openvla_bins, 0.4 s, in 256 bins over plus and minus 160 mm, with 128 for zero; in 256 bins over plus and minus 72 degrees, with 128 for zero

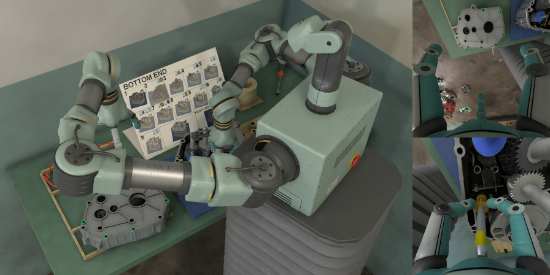R 52 65 1582, -1 71 71, 29 -67 68, 25, tips 0 -20 146, 17 10 147, -18 10 146. L -245 9 1261, -1 71 70, 65 -54 54, 142, tips 0 82 147, 71 -41 147, -71 -41 147. Base. Camera 1295, 0 -71 -70

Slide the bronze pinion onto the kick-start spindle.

128 130 130 128 128 128 17 128 128 128 128 128 128 128 128 128 128 128 128 128 128 128 255 128 128 128 128 128 128 128 128 128 128 128 128
